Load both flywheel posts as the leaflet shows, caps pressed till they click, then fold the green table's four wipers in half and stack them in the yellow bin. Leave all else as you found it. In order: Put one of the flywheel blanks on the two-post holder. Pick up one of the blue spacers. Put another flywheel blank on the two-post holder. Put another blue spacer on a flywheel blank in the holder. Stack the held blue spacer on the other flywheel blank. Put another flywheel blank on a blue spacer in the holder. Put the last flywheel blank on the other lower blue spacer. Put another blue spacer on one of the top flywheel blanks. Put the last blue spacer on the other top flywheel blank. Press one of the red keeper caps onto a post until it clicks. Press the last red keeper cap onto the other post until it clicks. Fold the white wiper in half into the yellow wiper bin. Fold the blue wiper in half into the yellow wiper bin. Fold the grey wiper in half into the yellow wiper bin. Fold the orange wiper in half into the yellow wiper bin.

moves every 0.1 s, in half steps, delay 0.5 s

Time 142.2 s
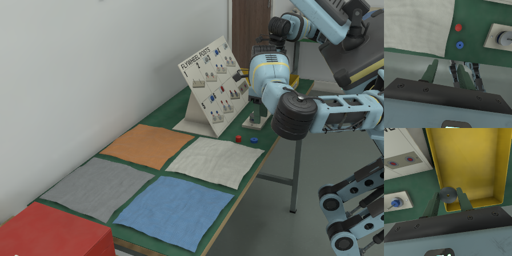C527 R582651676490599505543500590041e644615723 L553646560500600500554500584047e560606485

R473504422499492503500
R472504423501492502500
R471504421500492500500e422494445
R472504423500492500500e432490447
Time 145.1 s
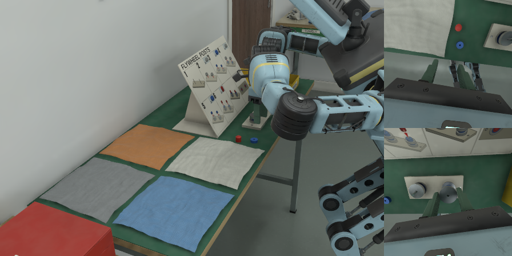C527 R564658628489599503528500596041e593615698 L553646560500600500554500584047e560606485

hold
hold
R500510500
R500518500
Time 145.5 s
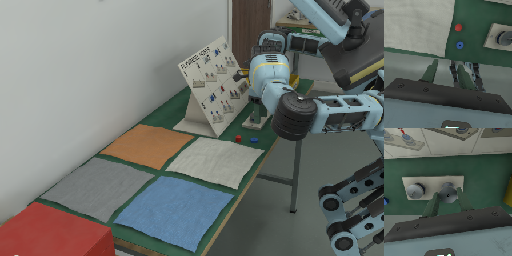C527 R564660628490599503528500596041e593616698 L553646560500600500554500584047e560606485

R499518498
R499512498
R499510498
R500510500
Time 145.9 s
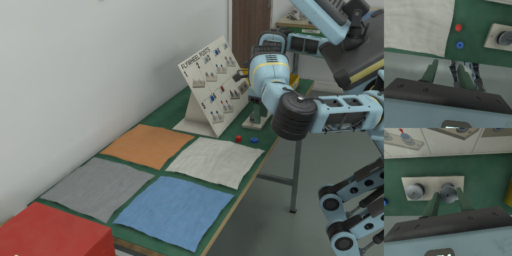C527 R564661628489599503528500596041e593616698 L553646560500600500554500584047e560606485

R500508500
hold
hold
R499502498500500500517
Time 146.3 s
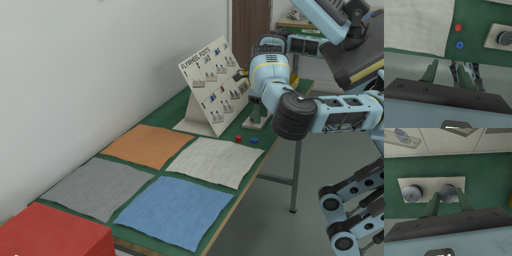C527 R565665628490599503528500596041e593618698 L553646560500600500554500584047e560606485

hold
hold
hold
hold
hold
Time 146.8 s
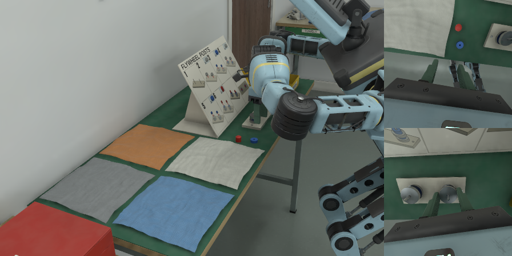C527 R565666628489599503528500596041e593619699 L553646560500600500554500584047e560606485

R500486500
R500470500
R500454500
R501446506
R510454531500502500500e522472519
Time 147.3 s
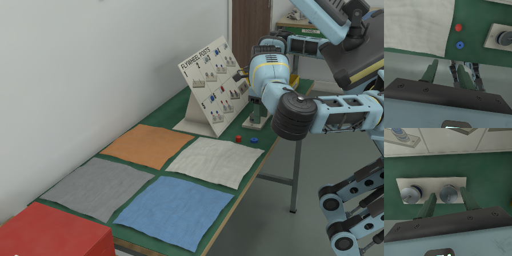C527 R564666628489599503528500596058e593619698 L553646560500600500554500584047e560606485

R517468558502506499497e545480541
R522476573500508500500e562488549
R523480575501508502500
R524490577503510501500
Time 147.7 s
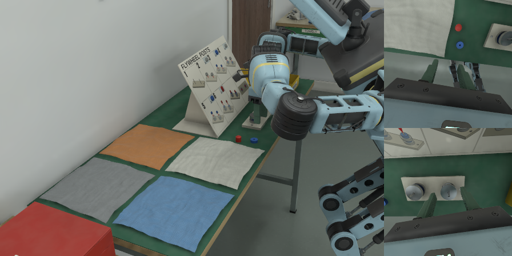C527 R564660628489599503528500596058e593616698 L553646560500600500554500584047e560606485

R523496580503516503497
R522498582502518504500
R524498581502518504500 L501500502
R524498581502518504500 L498508505
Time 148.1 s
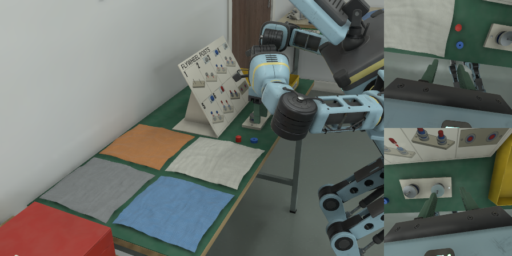C527 R568652639489599503532500595055e602612706 L553646560500600500554500584047e560606485

R523498580502518504500 L496518511
R523498580503518503500 L493528519
R524500581503518503497 L492534526500502500500
R524502581503516503500 L492538526
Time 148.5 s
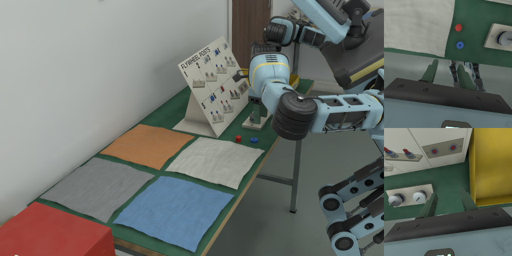C527 R573650656487599506542500591052e619613716 L553646560500600500554500584047e560606485

R523504580501516502497 L490538526
R525504579501516502500 L490538526500502500500
R526506581503514503500e570506499 L492536526
R524506581503514503500e563508498 L494530520
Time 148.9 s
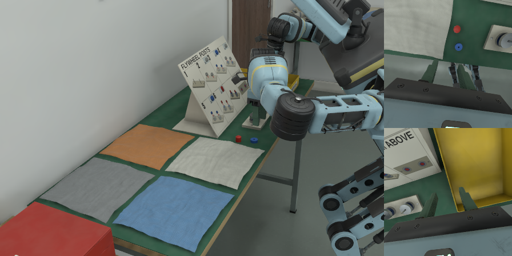C527 R578650674486598510554500584052e637614722 L552650563500600500554500584047e559608487

R523504580503516501500e554504493 L495522513
R525502579503516501500e550502493 L496510506
R525506579502516504497e551504490 L499504503
R523504580502516504497
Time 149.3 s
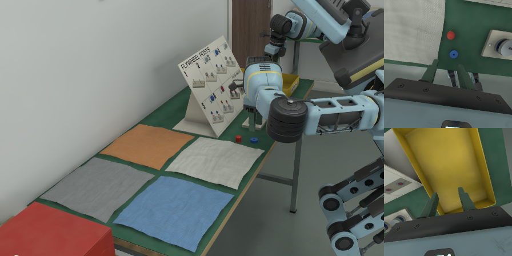C527 R584650692485598513564500577048e655614723 L550658569500600500555500583047e557612492

R524504577503514501500
R519504562503512501500
R513504544503508501500
R506502524501504502500
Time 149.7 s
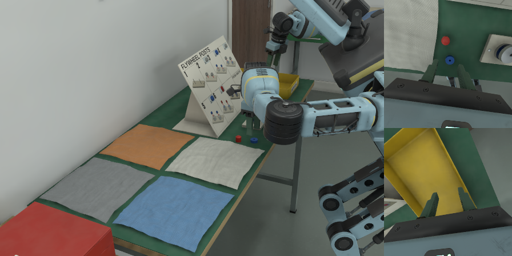C527 R589651710486598516572499569048e668615722 L549663572500600500555500583047e556615495

hold
hold
hold
hold
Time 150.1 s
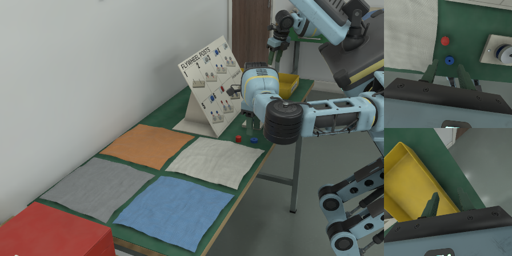C527 R594652726486597519579500561045e676615720 L549663572500600500555500583047e556615495

L503512501
L503526503
L504532505
L504530505
L503524503
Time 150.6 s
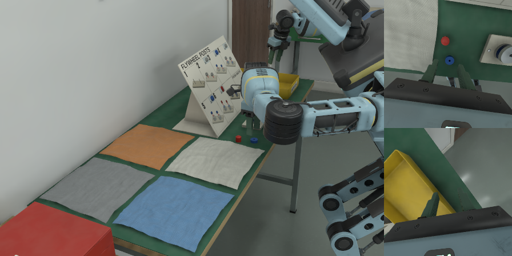C527 R595652729485597520581500559045e677615720 L549663572500600500555500583047e556615495

L502520499
L500518500
L500516500
L500510500
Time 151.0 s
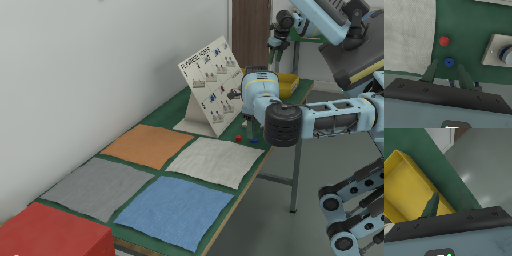C527 R595652729485597520581500559045e677615720 L549668573500600500555500583047e555618496

hold
hold
hold
hold
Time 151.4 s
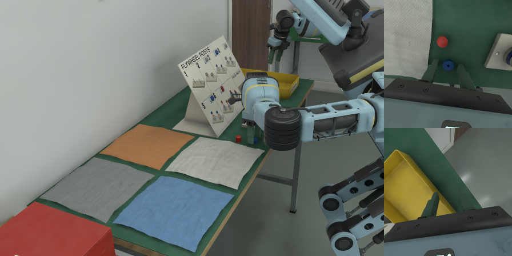C527 R595652729485597520581500559045e677615720 L550672573500600500555500583047e555620496

L500500500500500500495
hold
L500500500500500500495
L500500500500500500495
hold
L500500500500500500495
hold
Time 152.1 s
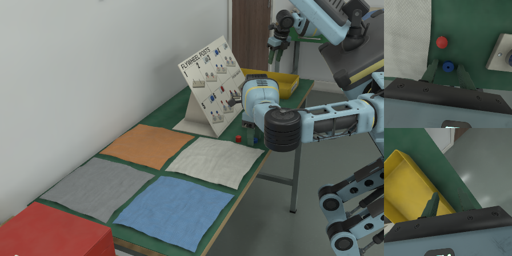C527 R595652729485597520581500559045e677615720 L550674573500600500555500583046e556621496

L500500500500500500495
hold
L500500500500500500495
hold
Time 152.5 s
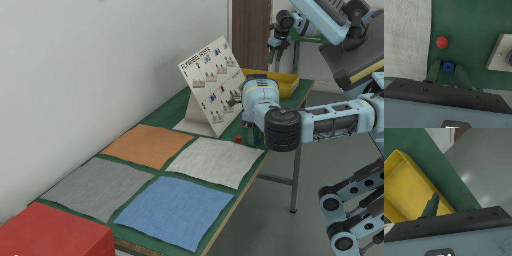C527 R595652729485597520581500559045e677615720 L550674573500600500555500583037e556621496

hold
hold
L500500500500500500495
hold
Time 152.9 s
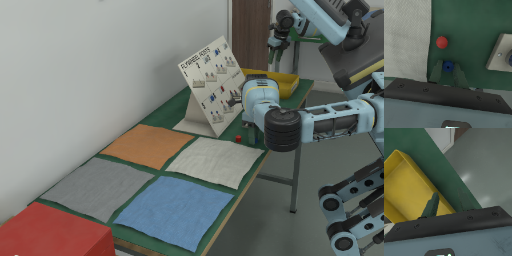C527 R595652729485597520581500559045e677615720 L550674573500600500555500583027e556621496

hold
L499486503500500500504
L501470508
L503454516
L504444524e494462527
L505446546
L508452567
L510458576
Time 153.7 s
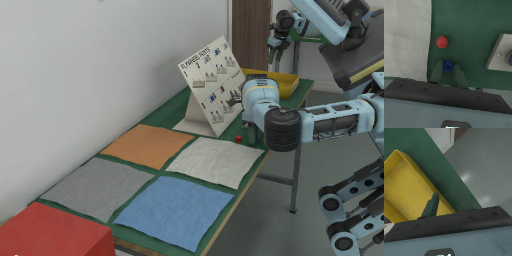C527 R595652729485597520581500559045e677615720 L550673573500600500555500583025e555621496

L511464578500502500500
L515478581500506500500
L517492582500508500500
L515500568500506500500
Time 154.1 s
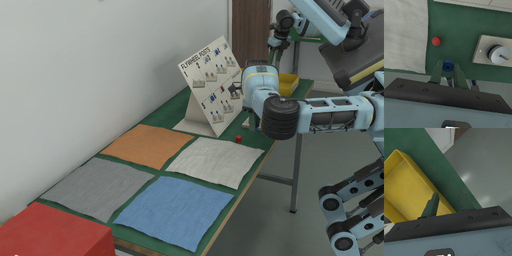C527 R595652729485597520581500559045e677615720 L551662579500600500555500583025e554614502

L511500548501504502500
L504500524
hold
hold
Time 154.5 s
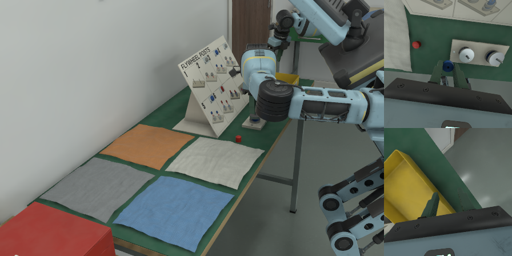C527 R595652729485597520581500559045e677615720 L553654596500600500557500582025e554609520

hold
L500500500
hold
hold
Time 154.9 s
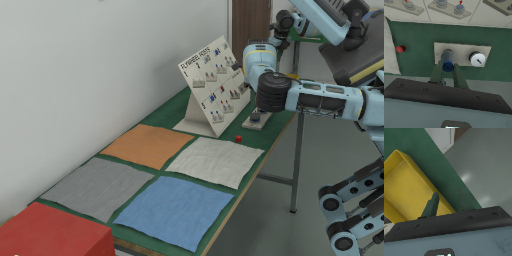C527 R595652729485597520581500559045e677615720 L556654608500600500560501580025e555609531

L500508500
L500514500
L499516498
L499514498
L500510500
hold
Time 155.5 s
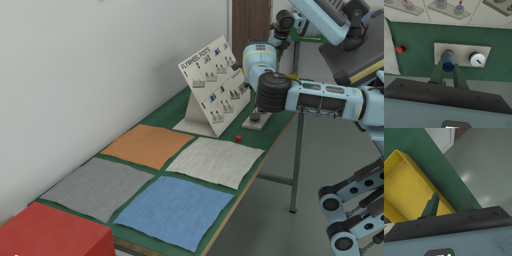C527 R595652729485597520581500559045e677615720 L556654608500600500560500580025e555609531

hold
hold
hold
hold
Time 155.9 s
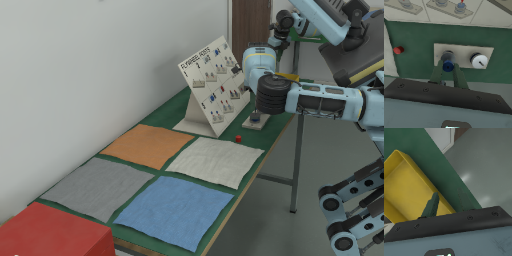C527 R595652729485597520581500559045e677615720 L556657607500600500560500580025e555610531

L500502500
L500506500
L500510500
L500510500
L500510500
L500510500
L500508500
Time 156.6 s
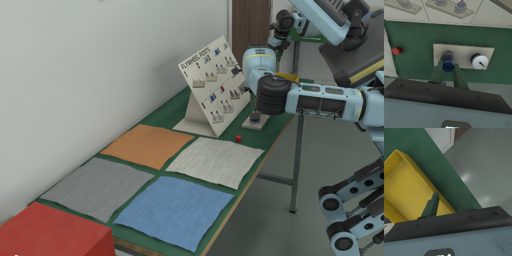C527 R595652729485597520581500559045e677615720 L556658607500600500560500580025e555611531

L500506500
hold
hold
hold
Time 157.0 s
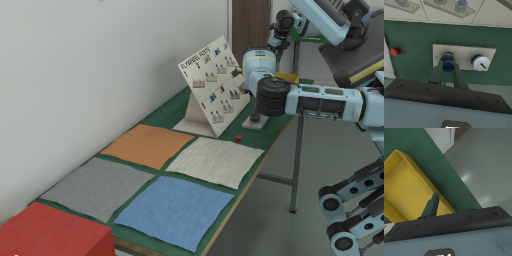C527 R595652729485597520581500559045e677615720 L556660608500600500560500580025e555612531

L500504500
L500508500
L500512500
L500510500
L500506500
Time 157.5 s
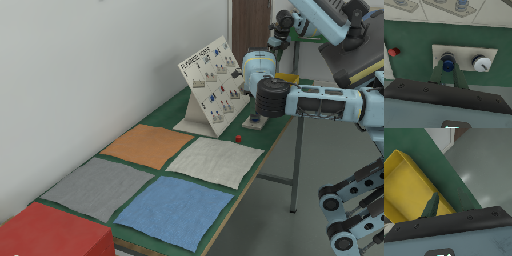C527 R595652729485597520581500559045e677615720 L556661608500600500560500580025e555613531

hold
hold
hold
L500500500500500500519
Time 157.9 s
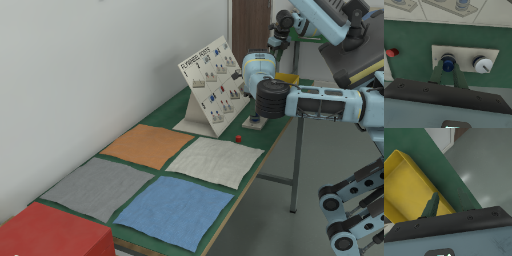C527 R595652729485597520581500559045e677615720 L556663607500600500560500580025e555614531

hold
hold
hold
hold
hold
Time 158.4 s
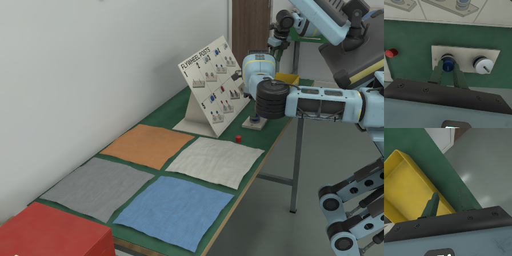C527 R595652729485597520581500559045e677615720 L556664607500600500560500580025e555614531

L500486500
L499472498
L499458494
L498452481
L494456457
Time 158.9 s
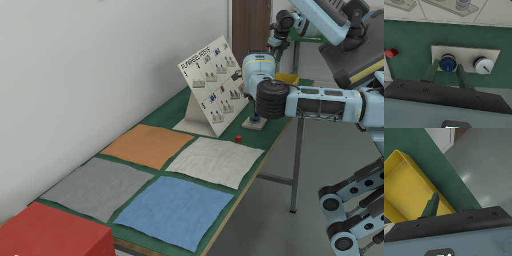C527 R595652729485597520581500559045e677615720 L556664607500600500560500580044e555614530

L487468433499500498497
L484478422e496486423
L485486419500498500500
L483492420500496500500
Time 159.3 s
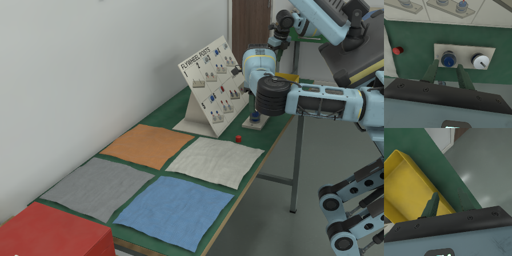C527 R595652729485597520581500559045e677615720 L555657606500600500560500580044e555611530

L482496421499496498500
L481496419499496498500
L482496421500496500500
L486498436500496500500
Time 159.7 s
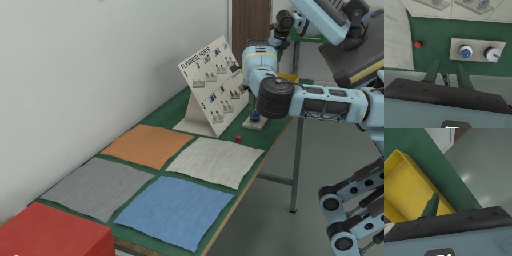C527 R595652729485597520581500559045e677615720 L553650592500600500560500580041e554607518

L491498456
L495498478
L497500493
hold
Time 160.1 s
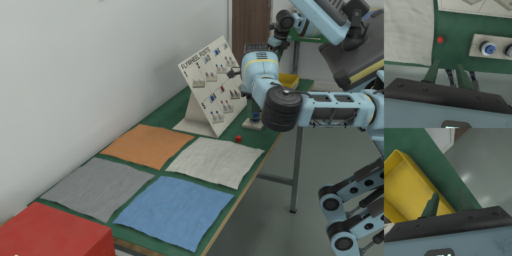C527 R595652729485597520581500559045e677615720 L549649574500600500557499582041e555608500

hold
hold
B500497503
B499493509
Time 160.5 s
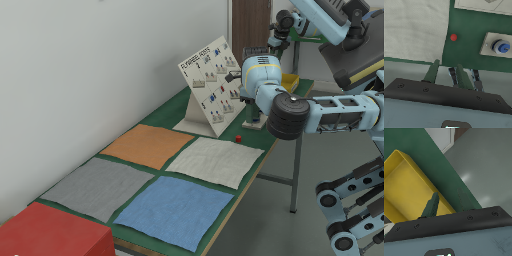C527 R595652729485597520581500559045e677615720 L547648566501600501556499583041e557609490

B498488516
B498483522
B497479527
B497476532
B497472536
B496469540
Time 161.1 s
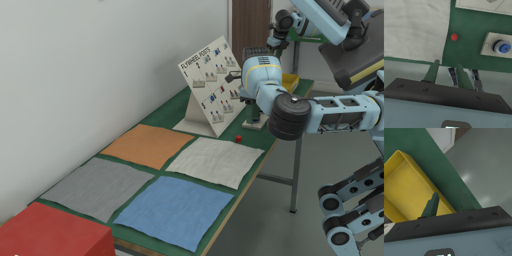C527 R594652730485597520580500560045e676615721 L547649565501600500555499584041e559609491

B496467543
B496465546
R500500500 L500500500 B496464547
B496463548
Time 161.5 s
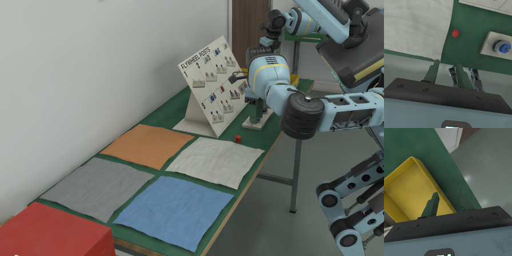C527 R583652732483597519575500567045e666615730 L551649565500600500548499588041e568609491

B497463548
B497464547
B496466544
B496469541
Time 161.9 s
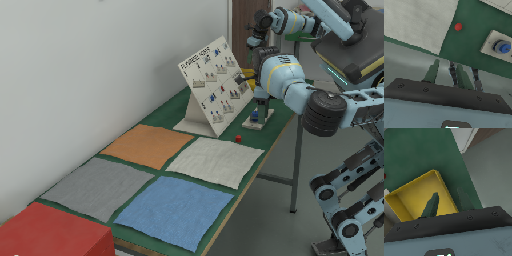C527 R567652734481597516565500576045e649615743 L556649564500600501536499593041e583609493

B497471538
B497474534
B497478529
B497482524
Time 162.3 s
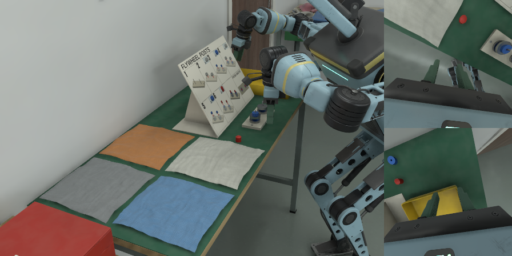C527 R547652734479597513553500585045e627615755 L562648564500600501522499598041e599609498

B498486518
B499491512
B500496506
hold
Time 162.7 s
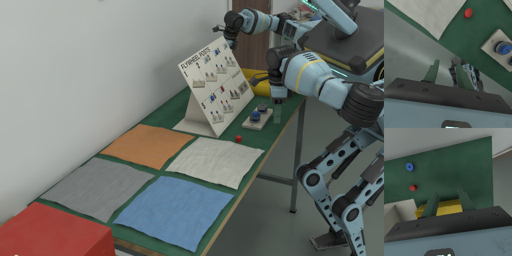C527 R532652732478597511543500590045e609615762 L567649565500600501510499599041e611609503

hold
hold
hold
hold
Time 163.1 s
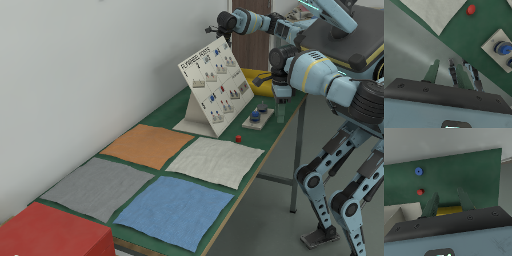C527 R525653730477597509538500593045e600615765 L569648566500600500504500600041e617609507

hold
R491506495
R479512489500502500500
R468520484500504502500
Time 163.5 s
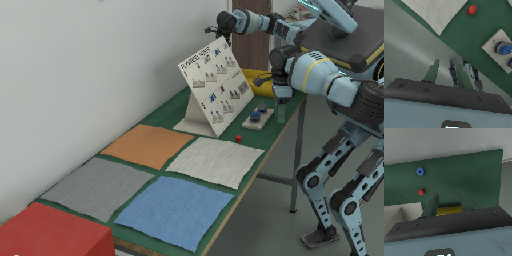C527 R524652730477597509537500593045e600615765 L569649565500600501504499600041e618609507

R460526479502506502500
R459528477502506502500
R457526476500506502500
R459526477500506502500
R457526476502506502500
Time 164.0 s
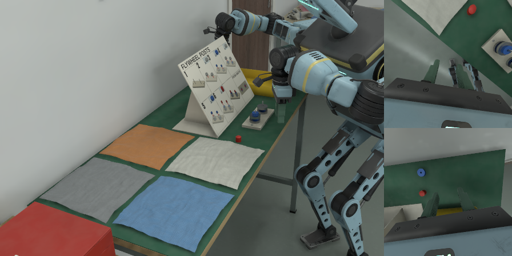C527 R522654729477597509538500593045e597615764 L569648565500600501504499600041e618609507

R457528476
R459526477500504502500
R468520482500504502500
R477514489502504500500
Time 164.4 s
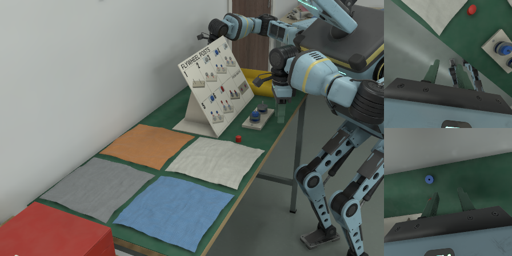C527 R513660724476597511542500591045e588615761 L569649565500600501504499600041e618609507

R489508494
R496502498
R500500500
hold
